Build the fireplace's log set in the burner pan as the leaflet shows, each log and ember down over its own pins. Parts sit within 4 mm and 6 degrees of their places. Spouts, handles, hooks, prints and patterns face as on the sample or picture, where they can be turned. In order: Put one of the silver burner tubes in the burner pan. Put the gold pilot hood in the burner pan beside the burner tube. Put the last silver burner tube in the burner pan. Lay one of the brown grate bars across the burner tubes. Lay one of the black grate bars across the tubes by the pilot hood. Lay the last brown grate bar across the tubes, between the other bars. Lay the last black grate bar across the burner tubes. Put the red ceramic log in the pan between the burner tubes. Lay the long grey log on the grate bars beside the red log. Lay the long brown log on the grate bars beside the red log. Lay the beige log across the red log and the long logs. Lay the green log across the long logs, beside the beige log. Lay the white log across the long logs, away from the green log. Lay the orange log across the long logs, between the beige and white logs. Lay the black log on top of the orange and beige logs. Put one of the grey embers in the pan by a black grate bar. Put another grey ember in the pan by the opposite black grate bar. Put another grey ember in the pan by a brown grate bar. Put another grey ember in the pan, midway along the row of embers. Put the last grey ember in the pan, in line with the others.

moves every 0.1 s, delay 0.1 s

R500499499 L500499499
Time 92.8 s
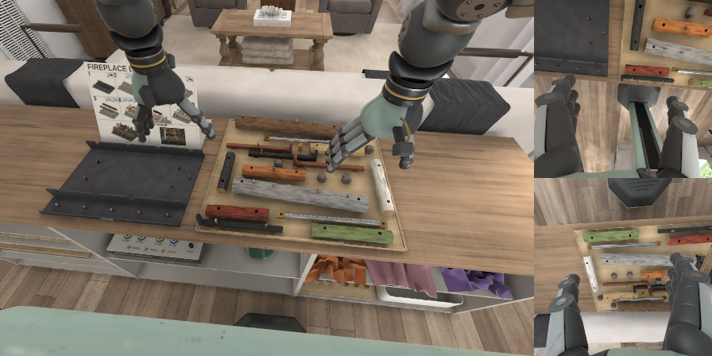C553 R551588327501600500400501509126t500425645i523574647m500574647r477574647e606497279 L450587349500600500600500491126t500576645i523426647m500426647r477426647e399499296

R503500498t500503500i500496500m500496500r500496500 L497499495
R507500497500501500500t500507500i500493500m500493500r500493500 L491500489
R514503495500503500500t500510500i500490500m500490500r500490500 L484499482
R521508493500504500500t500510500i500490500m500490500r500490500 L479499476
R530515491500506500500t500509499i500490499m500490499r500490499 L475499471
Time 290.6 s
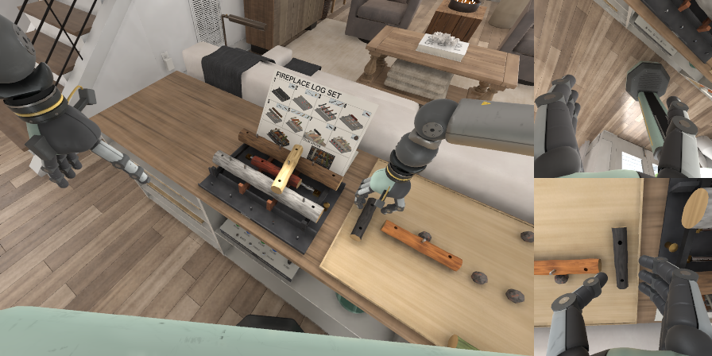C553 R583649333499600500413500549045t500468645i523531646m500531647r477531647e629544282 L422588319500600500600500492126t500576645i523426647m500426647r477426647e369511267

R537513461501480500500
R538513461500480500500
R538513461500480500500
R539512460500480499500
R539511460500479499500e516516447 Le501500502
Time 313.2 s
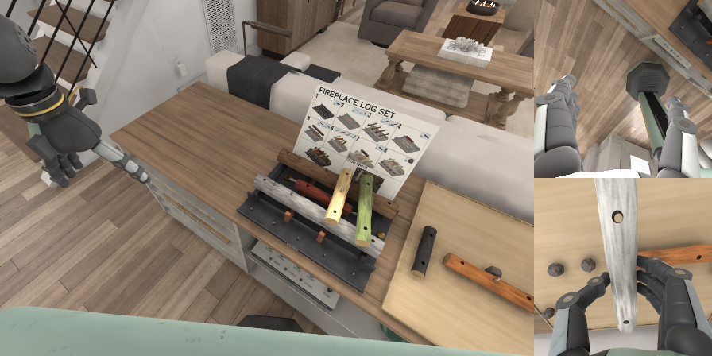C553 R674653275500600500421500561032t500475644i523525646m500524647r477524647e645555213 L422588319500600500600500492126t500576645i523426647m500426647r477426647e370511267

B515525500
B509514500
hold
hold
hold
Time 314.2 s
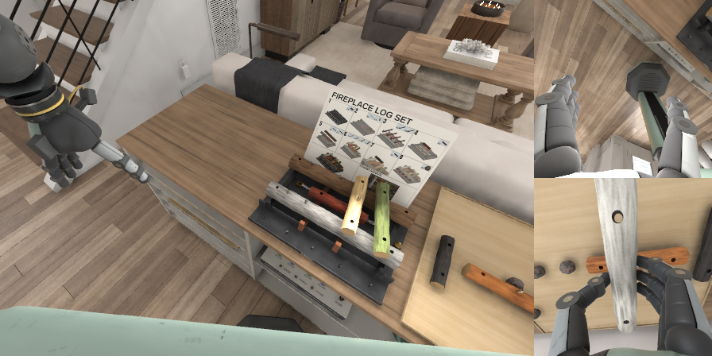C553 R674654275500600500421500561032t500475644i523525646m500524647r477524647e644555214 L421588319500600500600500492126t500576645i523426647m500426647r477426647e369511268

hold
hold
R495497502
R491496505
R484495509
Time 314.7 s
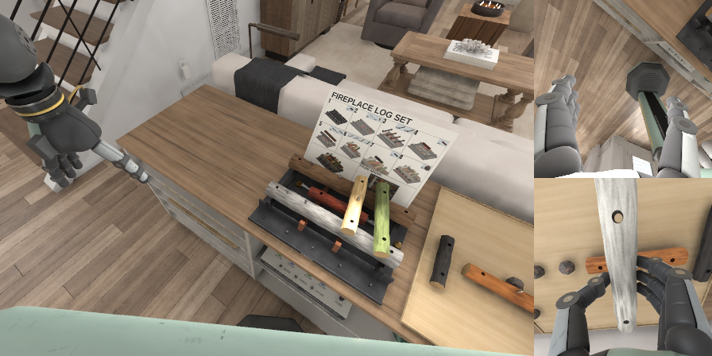C553 R672654276500600500421500561032t500475644i523525646m500524647r477524647e644555214 L421588320500600500600500492126t500576645i523426647m500426647r477426647e369511268

R476494514
R467491520
R461490524
R456489527
R454489528
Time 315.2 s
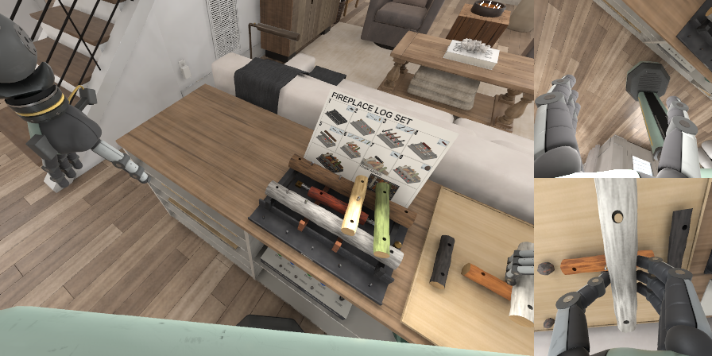C553 R652649289500600500421500561032t500475644i523525646m500524647r477524647e645554219 L421588320500600500600500492126t500576645i523426647m500426647r477426647e369511268

R453488529
R453488529
R453488529
R453487529501500501500
R452486529
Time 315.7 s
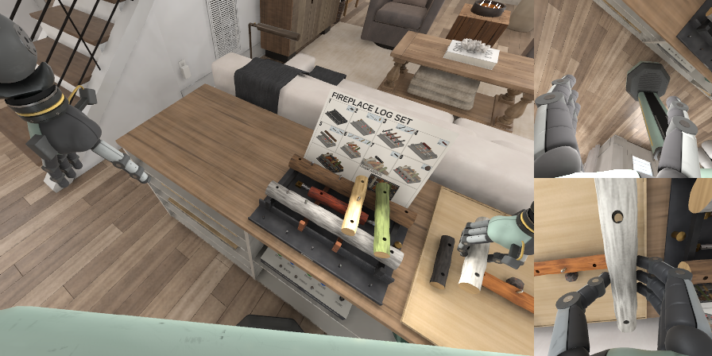C553 R626643306500600501421499561032t500475644i523525646m500524647r477524647e646553236 L421588319500600500600500492126t500576645i523426647m500426647r477426647e369511268

R453487529e495492543 Le500501501
R454487529e491489546
R453486530e489487547
R452488528t500530487m500481493e483482550
R453488528e479475550
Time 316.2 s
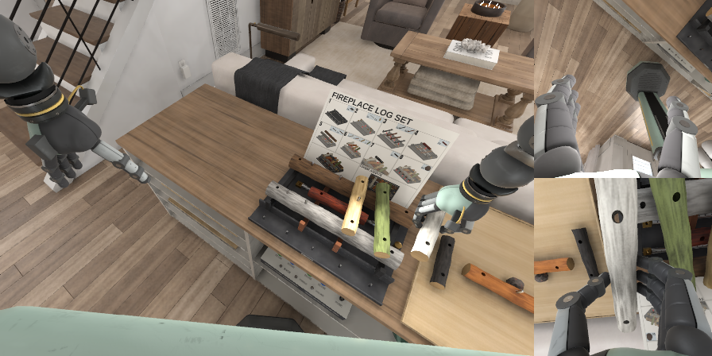C553 R604638320500600500421500561032t500475644i523525646m500524647r477524647e641547260 L421588319500600500600500492126t500576645i523426647m500426647r477426647e369511268

R453487529e475476549
R453487529e473483546
R453489529e468482545
R454491529e464481543
R453493530e461487542
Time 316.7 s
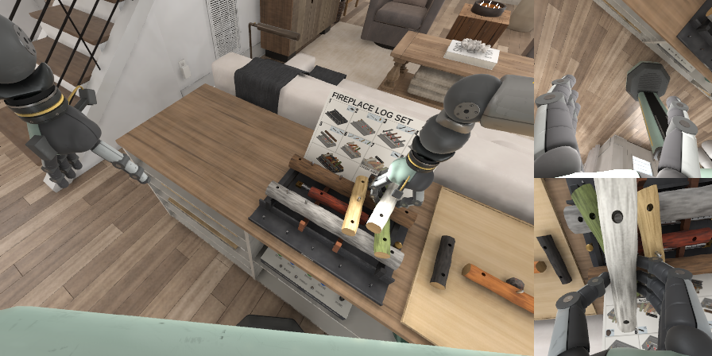C553 R579633337500600501421500561032t500475644i523525646m500524647r477524647e625535285 L421588319500600500600500492126t500576645i523426647m500426647r477426647e369511267

R453496529e462495538
R453499529e460500536
R455502528e457503534
R454504529e454505532
R454507528e452507529
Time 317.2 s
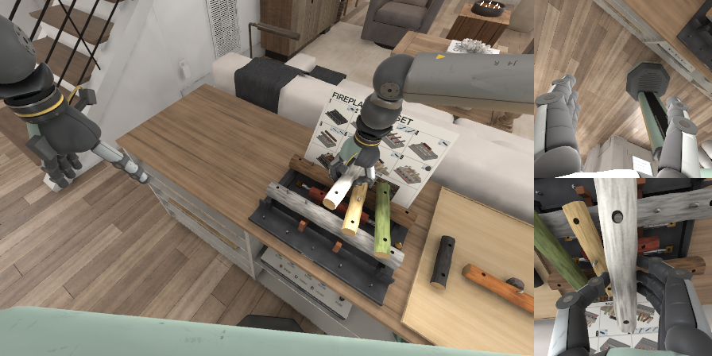C553 R551634355500600500421500561032t500475644i523525646m500524647r477524647e602535304 L422588319500600500600500492126t500576645i523426647m500426647r477426647e369511267

R456509527
R460511526
R465513522
R472514517
R482513511
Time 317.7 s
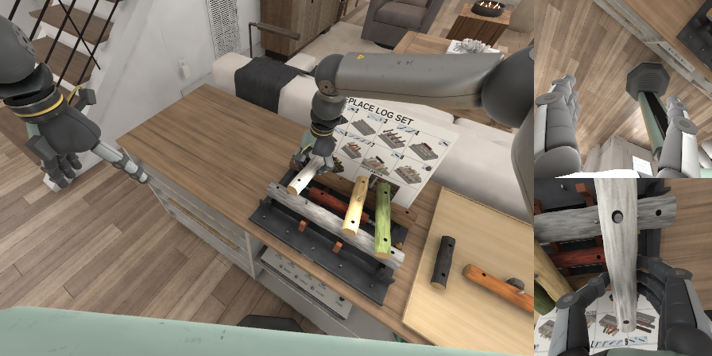C553 R533641366500600501421500561032t500475644i523525646m500524647r477524647e579541314 L422588319500600500600500492126t500576645i523426647m500426647r477426647e370511267

R489511507
R496507503
R499504500
R501501499
R501500498
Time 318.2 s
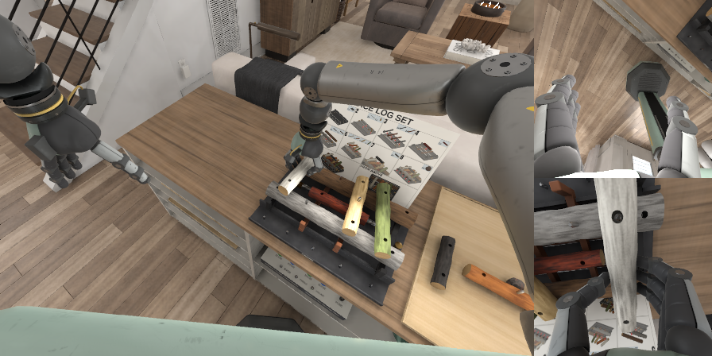C553 R529645369500600501421499561032t500475644i523525646m500524647r477524647e575544316 L422588319500600500600500492126t500576645i523426647m500426647r477426647e370511267

hold
hold
R501498499
hold
R502498499
R503498498
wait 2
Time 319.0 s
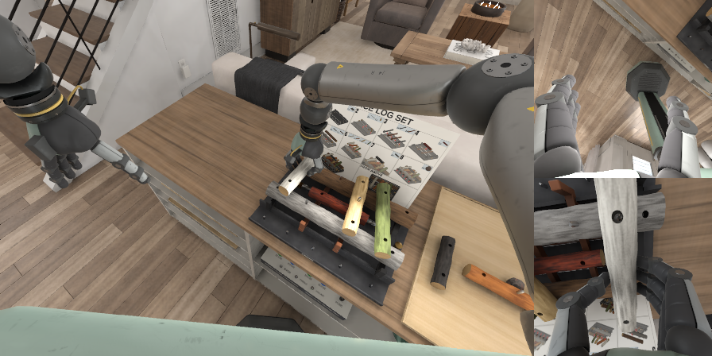C553 R530645368500600501421499561032t500475644i523525646m500524647r477524647e576544315 L422588319500600500600500492126t500576645i523426647m500426647r477426647e370511267

hold
R500500499
R500502499
R500504499500501501500
R500505499
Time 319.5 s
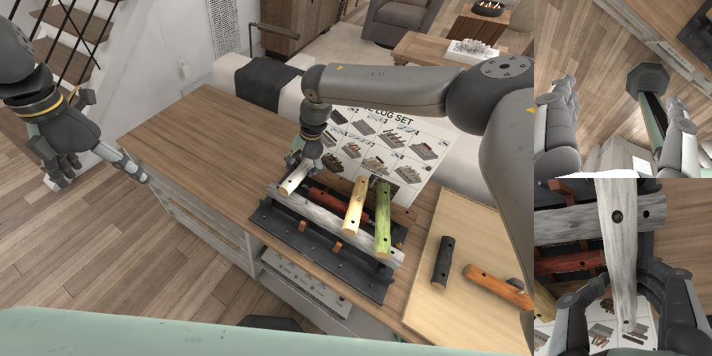C553 R530646368499600501421499562032t500475644i523525646m500524647r477524647e575545316 L422588319500600500600500492126t500576645i523426647m500426647r477426647e370511267

R500506498
R500507498
R501508499
R501509499
R501508499
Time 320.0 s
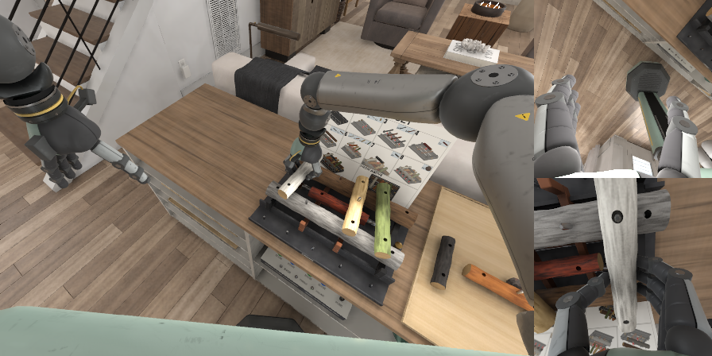C553 R529651368499600501422499562032t500475644i523525646m500524647r477524647e575548316 L422588319500600500600500492126t500576645i523426647m500426647r477426647e370511267

R501505499
R501502498
hold
hold
hold
Rt500523492i500487496m500486496r500486496
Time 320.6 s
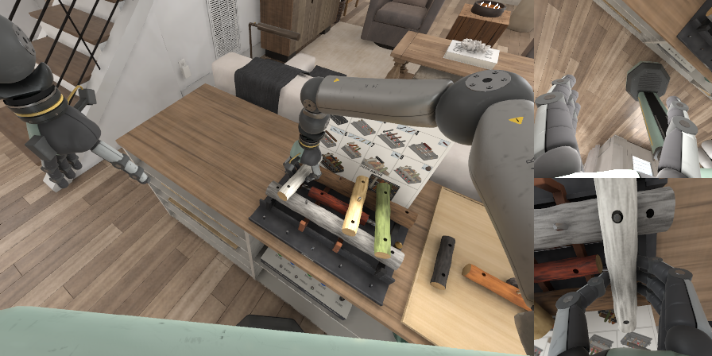C553 R529653369499600501422499562036t500472645i523526647m500526647r477526647e574550316 L422588319500600500600500492126t500576645i523426647m500426647r477426647e370511267

Rt500508498i500495499m500495499r500495499
R501501499t500499500i500501500m500501500r500501500
hold
Ri500501500m500501500r500501500
Rt500499500i500501500r500501500
Rt500498500i500503500m500503500r500503500
Rt500494500i500506500m500507500r500507500
Rt500493500i500505500r500505500
Rt500496500i500503500m500503500
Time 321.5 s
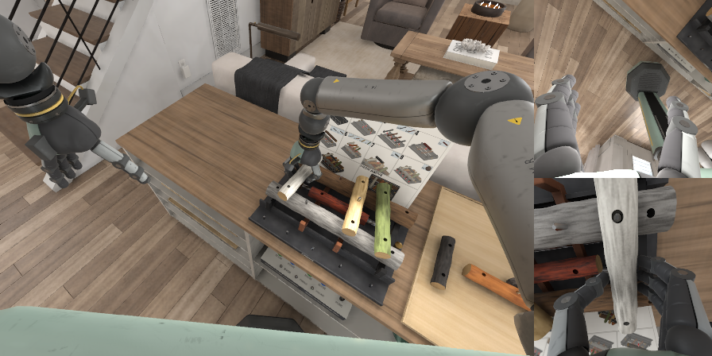C553 R529653368499600501422499562046t500468645i523531647m500531647r477531647e574550316 L422588319500600500600500492126t500576645i523426647m500426647r477426647e370511267

R501498499
R501494499e497495500
R501490499
R501482498
R503475497
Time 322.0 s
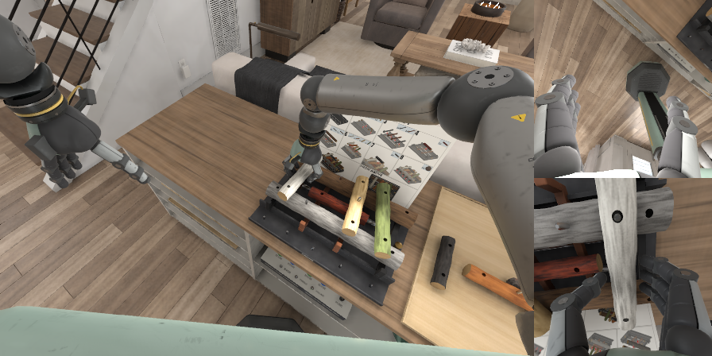C553 R529651368499600501422499562048t500467645i523532647m500532647r477532647e575547316 L422588319500600500600500492126t500576645i523426647m500426647r477426647e370511267

R509471494500499500500
R516471489
R526476483500498500500
R534481479500498500500e536483486
R542487474500497500500
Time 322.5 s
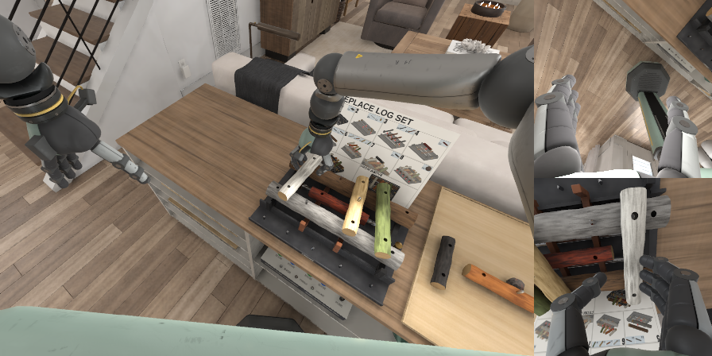C553 R540636362499600502420498560048t500467645i523532647m500532647r477532647e589537311 L422588319500600500600500492126t500576645i523426647m500426647r477426647e370511267

R546491471500497500500
R549495469499497500500
R549496470499497500500
R548498470500497500500e541496469
R548499470500497500500e538497467
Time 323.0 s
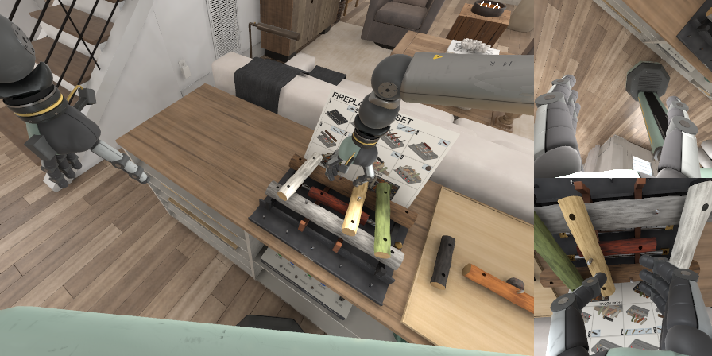C553 R562633348499600501417498556048t500467645i523532647m500532647r477532647e614534296 L421588319500600500600500492126t500576645i523426647m500426647r477426647e369511267

R547501470500497500500e535500466
R548502469499496500500
R548504470499496500500
R548507470500495499500
R547509471500491499500
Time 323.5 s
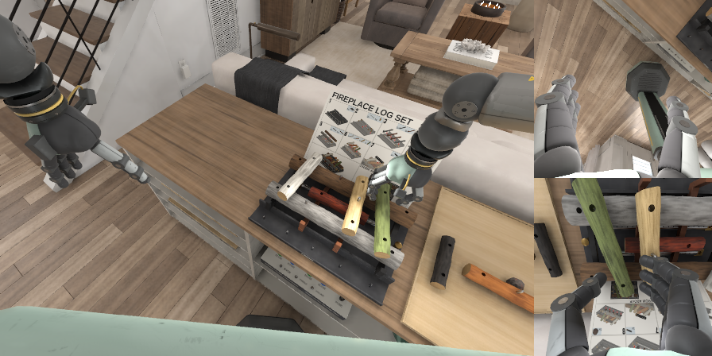C553 R588635332498600501413498550048t500467645i523532647m500532647r477532647e633537274 L421588319500600500600500492126t500576645i523426647m500426647r477426647e369511267

R547510470500486499500
R546513471500481500500e519511460
R547514471500477500500
R546515472500474499500
R546517471500473499500
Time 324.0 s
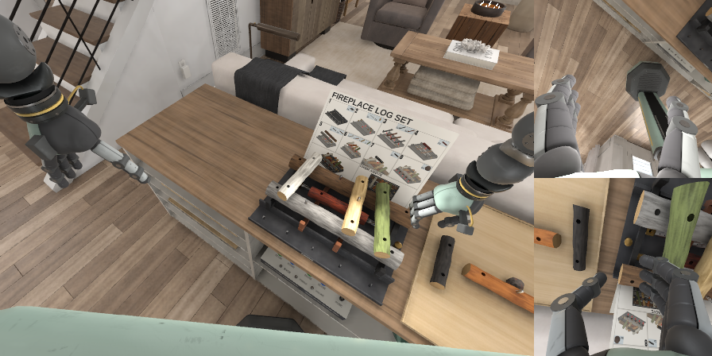C553 R616643315498600500401498514048t500467645i523532647m500532647r477532647e643544251 L421588319500600500600500492126t500576645i523426647m500426647r477426647e369511268

R545516472500473499500
R545516471500472499500
R545516471500472499500
R545516471500472498500
R545516471500472498500
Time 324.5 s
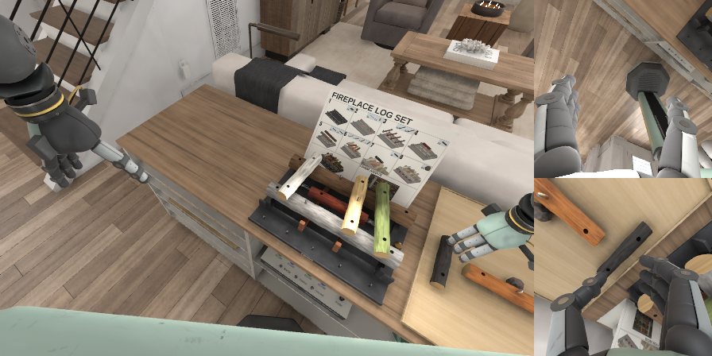C553 R641652300499600500407499463048t500467645i523532647m500532647r477532647e646553232 L421588319500600500600500492126t500576645i523426647m500426647r477426647e369511268

R545516472500472499500
R544516473500473499500
R540515474500475499500
R532513479500479499500
R525511484501484499500
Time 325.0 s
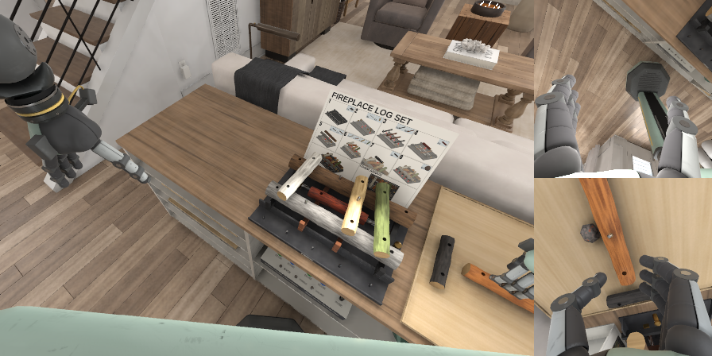C553 R662660287499600499431499427048t500467645i523532647m500532647r477532647e645557223 L421588319500600500600500492126t500576645i523426647m500426647r477426647e369511268

R515508490501490499500
R507505495500495499500e501496502
R502502497
R499500499500499500500
R499498500
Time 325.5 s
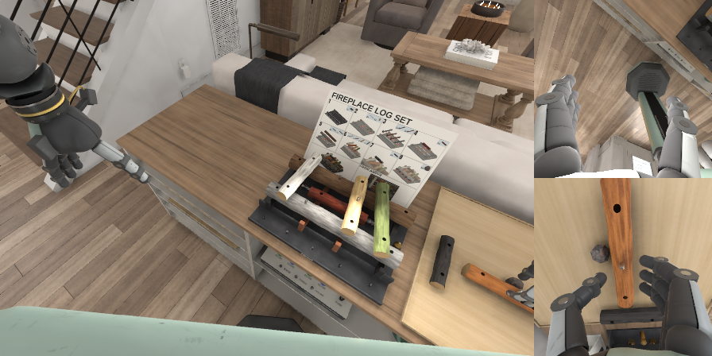C553 R668664283500600499442499419048t500467645i523532647m500532647r477532647e645556223 L421588320500600500600500492126t500576645i523426647m500426647r477426647e369511268

hold
hold
R499499499
R498499499
R497499499
hold
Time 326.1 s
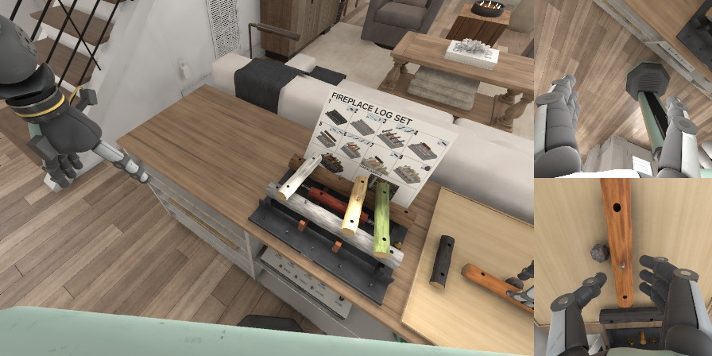C553 R667664283500600499442499419048t500467645i523532647m500532647r477532647e645556223 L421588319500600500600500492126t500576645i523426647m500426647r477426647e369511268

hold
hold
R499503500t500501501i500499500m500499500r500499500
R499508501
R500515502t500501500
R500520501
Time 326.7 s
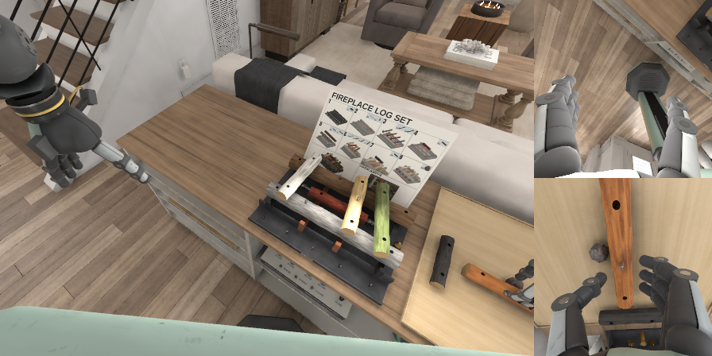C553 R667667284500600499442499419047t500467645i523531647m500532647r477531647e646556226 L421588320500600500600500492126t500576645i523426647m500426647r477426647e369511268

R500520501
R499517500
R499511499
R499505499
R500501499
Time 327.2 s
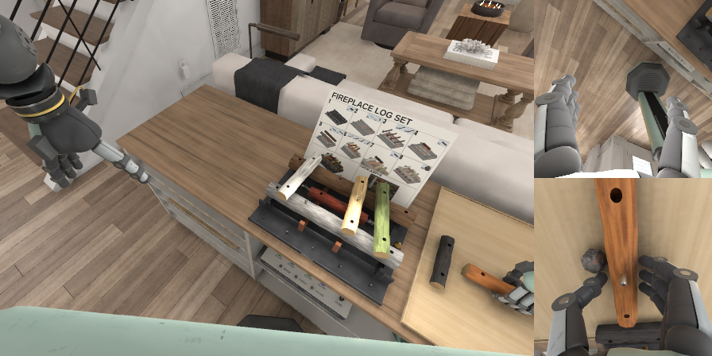C553 R667676284500600499442499419046t500468645i523531647m500531647r477531647e646556231 L421588319500600500600500492126t500576645i523426647m500426647r477426647e369511268

hold
R499499499
hold
Rt500501500i500498500m500498500r500498500
Rt500505500i500495500m500494500r500494500
Rt500508500i500491500m500491500r500491500
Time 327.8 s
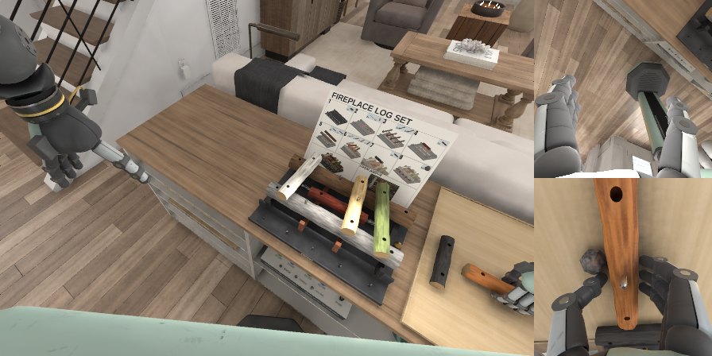C553 R667676284500600499442499419045t500468645i523530647m500530647r477530647e646556231 L421588319500600500600500492126t500576645i523426647m500426647r477426647e369511268

Rt500511500i500489500m500489500r500489500
Rt500503500i500499500m500499500r500499500
Rt500511496i500496498m500495498r500496498
Rt500523491i500490496m500490496r500490496
Rt500530486i500484494m500484494r500484494
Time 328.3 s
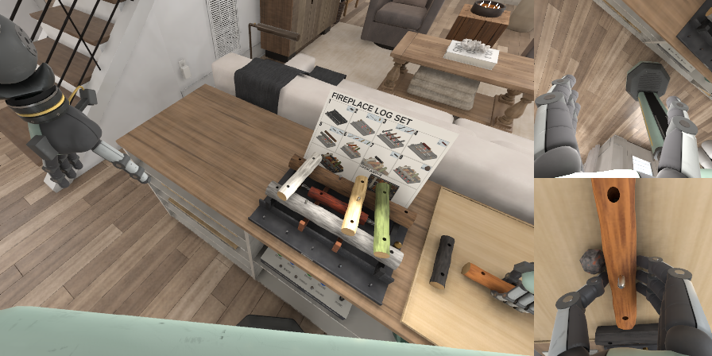C553 R667676284500600499442499419034t500473645i523525647m500525647r477525647e646556231 L421588319500600500600500492126t500576645i523426647m500426647r477426647e369511268

Ri500485495
Rt500530487i500483495m500482495r500482495
hold
Rm500482494
hold
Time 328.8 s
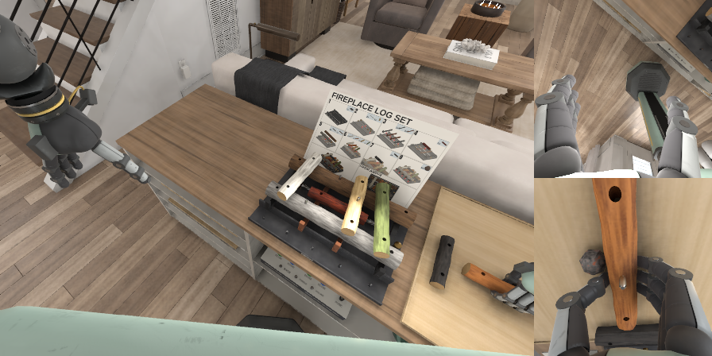C553 R667676284500600499442499419032t500475644i523525646m500525647r477524647e646556231 L421588319500600500600500492126t500576645i523426647m500426647r477426647e369511268

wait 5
R500494499
R499488499
R498480500500499499500
R497472501
R492467503500496500500
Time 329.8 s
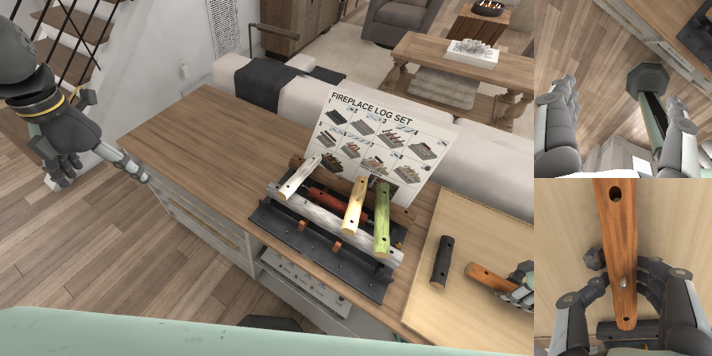C553 R667669284501600499443500418032t500475644i523525646m500525647r477524647e645556226 L421588319500600500600500492126t500576645i523426647m500426647r477426647e369511268

R484465508500492500500
R474467514500487500500
R466471518500483500500
R460475522499479500500
R455477525499476500500
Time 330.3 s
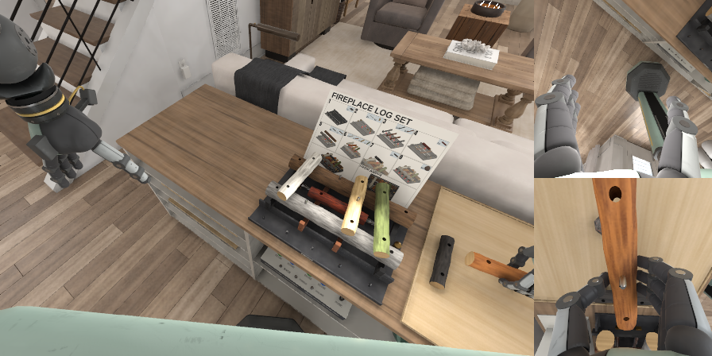C553 R653653293501600500467500406032t500475644i523525646m500525647r477524647e645555225 L421588320500600500600500492126t500576645i523426647m500426647r477426647e369511268

R454479525500476500500
R453478525500476501500
R454477524499476501500
R453477525500476500500
R453478525500476500500e495488537
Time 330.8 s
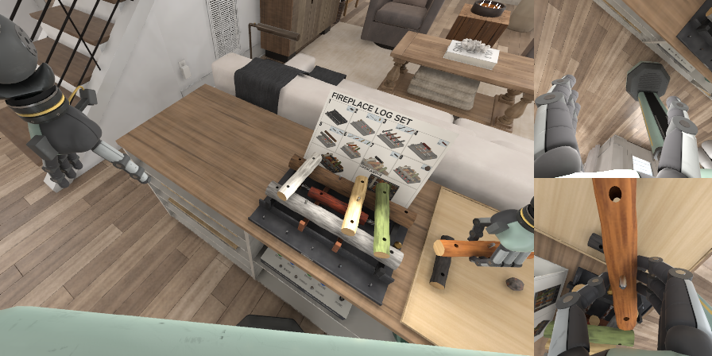C553 R630643306500600499507499400032t500475644i523525646m500525647r477524647e645551240 L421588319500600500600500492126t500576645i523426647m500426647r477426647e369511268

R454480525499477500500e493485541
R453482525500479500500e490481542
R452485526500481500500e486479545
R452487526500485501500e481478547
R452490526500489501500e477477547
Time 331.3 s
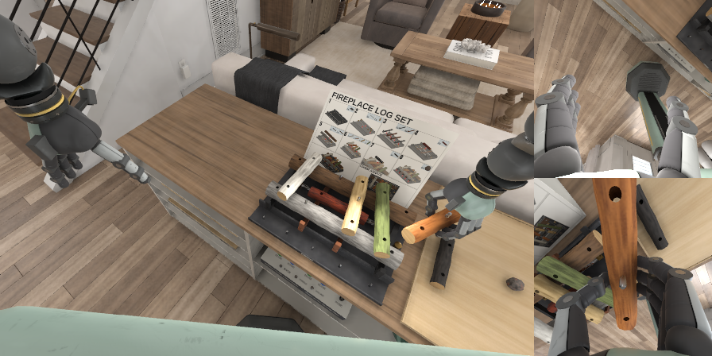C553 R602633321501600499548498412032t500475644i523525646m500525647r477524647e639541263 L421588319500600500600500492126t500576645i523426647m500426647r477426647e369511268

R452492526500493500500e473480547
R451493527500496500500e470484546
R451494526500497500500e468490543
R450494527e465493542
R451495526500498501500e461489539
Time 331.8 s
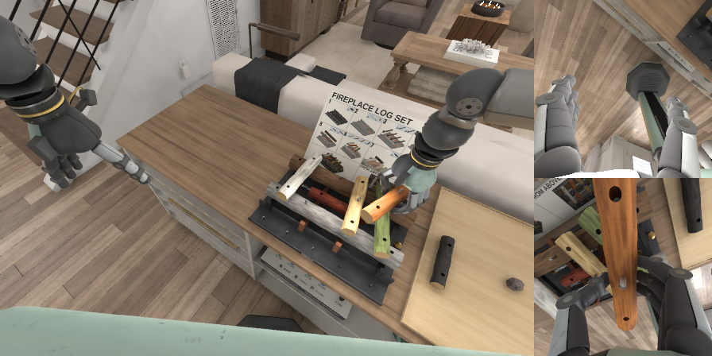C553 R576630336502600498555498416032t500475644i523525646m500525647r477524647e623533287 L421588319500600500600500492126t500576645i523426647m500426647r477426647e369511267

R451496526500497501500e458486536
R453499526501497500500e456493534
R454503525501497500500e457501531
R461509521e462507526
R468513518501498500500
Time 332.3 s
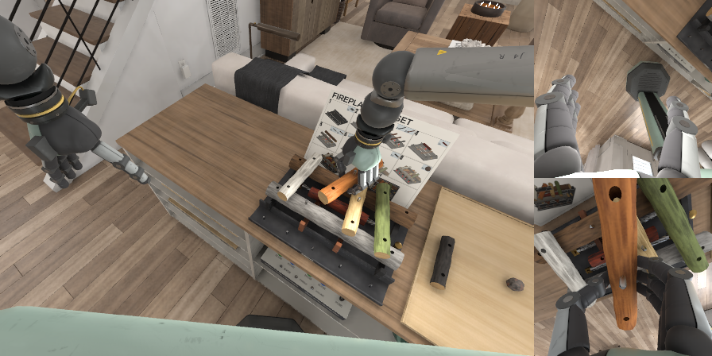C553 R552632350501600498559498419032t500475644i523525646m500525647r477524647e601531304 L422588319500600500600500492126t500576645i523426647m500426647r477426647e370511267

R479519511
R488522506
R496521502
R500517500500499501500e497516504
R502512499
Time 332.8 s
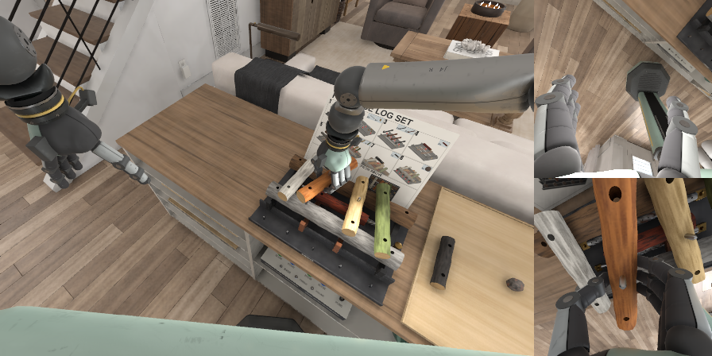C553 R545642354501600498560498420032t500475644i523525646m500525647r477524647e593539309 L422588319500600500600500492126t500576645i523426647m500426647r477426647e369511267

R502506499501500500500
R501502499
hold
hold
hold
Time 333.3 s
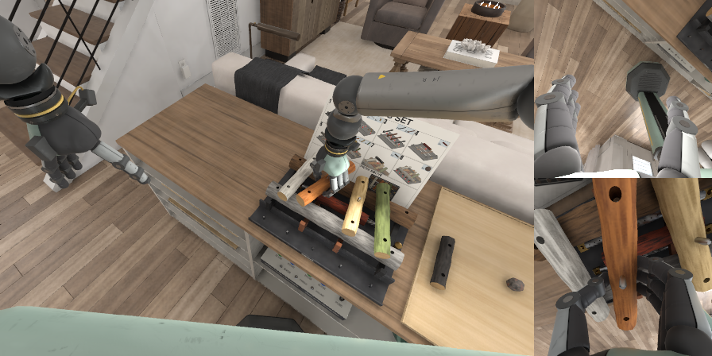C553 R545645354501600499561498420032t500475644i523525646m500525647r477524647e593540310 L422588319500600500600500492126t500576645i523426647m500426647r477426647e369511267

hold
hold
R502499498
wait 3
R500500499
R500501499499500499500
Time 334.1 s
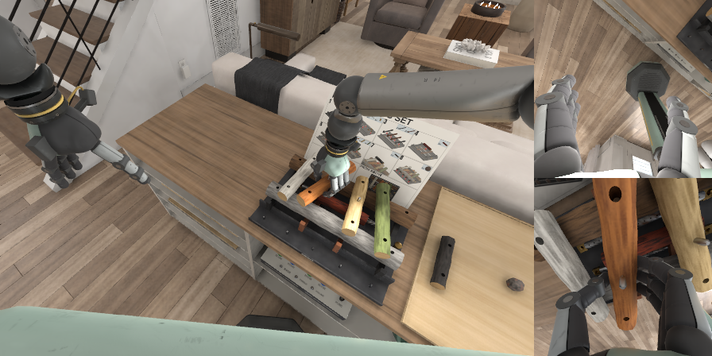C553 R545646354501600499561498420032t500475644i523525646m500525647r477524647e593540310 L422588319500600500600500492126t500576645i523426647m500426647r477426647e369511267

R500503499
R500505499500500499500
R500507498
R500508498t500529488r500481494
R501509499
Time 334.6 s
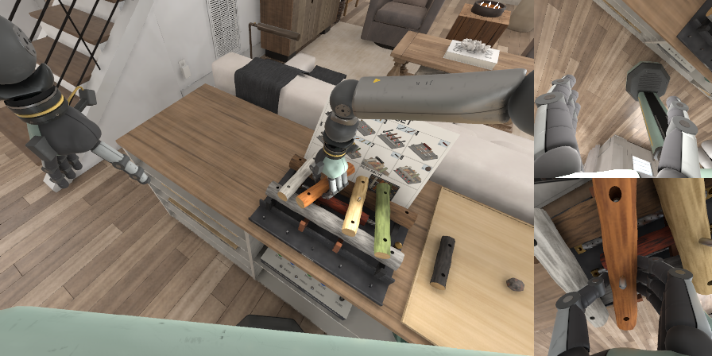C553 R545649354502600498560497420032t500475644i523525646m500525647r477524647e592542311 L422588319500600500600500492126t500576645i523426647m500426647r477426647e369511267

R501509499
R501507499
R501504499
hold
hold
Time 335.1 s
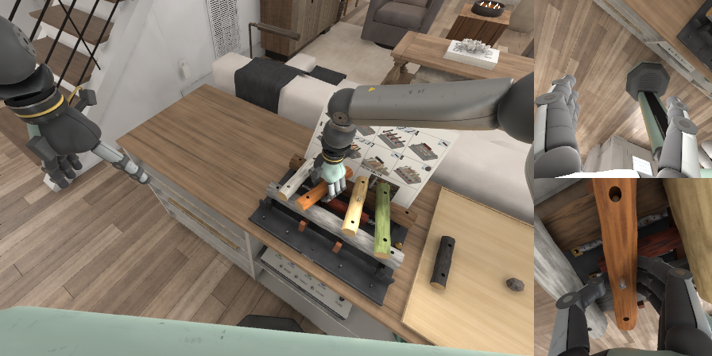C553 R545653354502600498561497420032t500475644i523525646m500524647r477524647e591545311 L422588319500600500600500492126t500576645i523426647m500426647r477426647e369511267

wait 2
R501500499t500515495i500491497m500491497r500490497
Rt500499500i500499500m500499500r500499500
Ri500501500m500501500r500501500
hold
Rt500501500i500501500m500501500r500501500
Rt500499500i500501500m500501500r500501500
Rt500495500i500505500m500505500r500505500
Rt500493500i500506500m500506500r500507500
Ri500504500r500505500
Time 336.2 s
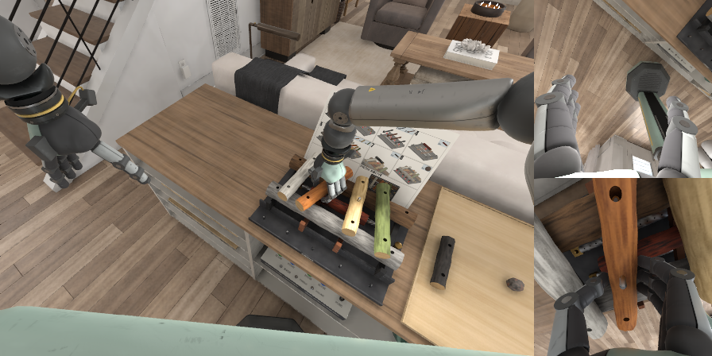C553 R545653354503600498561497420041t500470644i523529647m500529647r477529647e591545311 L422588319500600500600500492126t500576645i523426647m500426647r477426647e369511267

Rt500497501m500502500
R500497498
R500494498
R501488499
R501481499
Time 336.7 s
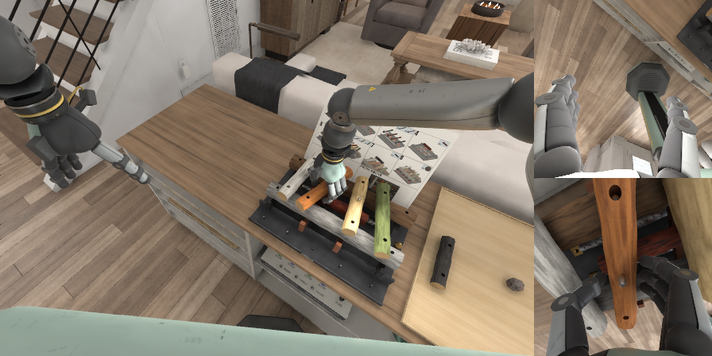C553 R545652354502600498561497420049t500466645i523532647m500532647r477532647e592543311 L422588319500600500600500492126t500576645i523426647m500426647r477426647e369511267

R504475497500499500500
R508470495500498500500
R516469491500497500500
R524474486500496501500
R533481481500495501500
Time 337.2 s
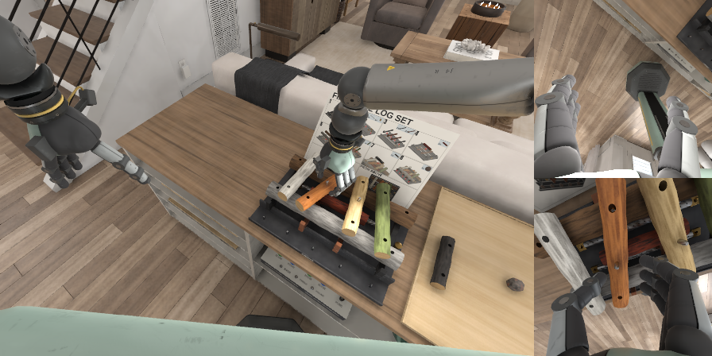C553 R551636350502600498564497423049t500466645i523532647m500532647r477532647e600534305 L422588319500600500600500492126t500576645i523426647m500426647r477426647e370511267

R540488477500493501500
R546494474500492500500e537494472
R549499472500491500500e538496468
R549501473500492501500e537500465
R549503472500492501500
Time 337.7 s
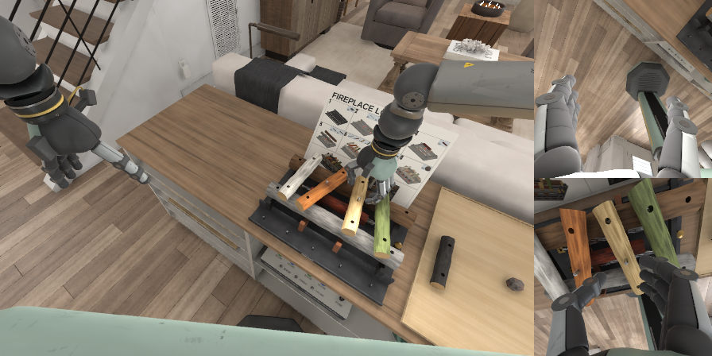C553 R572633339501600499574498432049t500466645i523532647m500532647r477532647e621532288 L421588319500600500600500492126t500576645i523426647m500426647r477426647e369511267

R549505472500493501500
R549507472500494500500
R549510472500496500500
R546514474500498500500
R545518475500498500500
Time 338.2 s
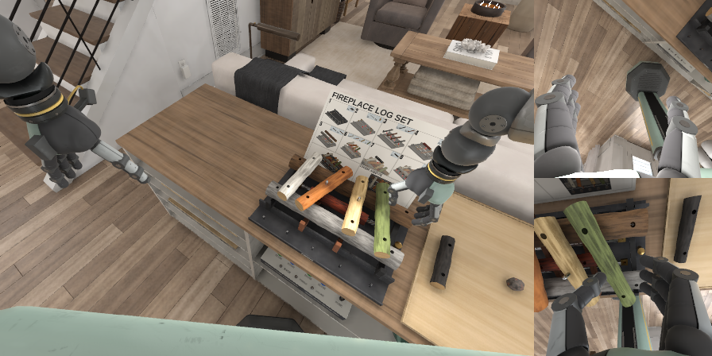C553 R599637324500600499580500440049t500466645i523532647m500532647r477532647e637538266 L421588319500600500600500492126t500576645i523426647m500426647r477426647e369511268

R544522475
R541526476e513523468
R541530476e511524469
R538531478500499499500e508520475
R534530481e504514482
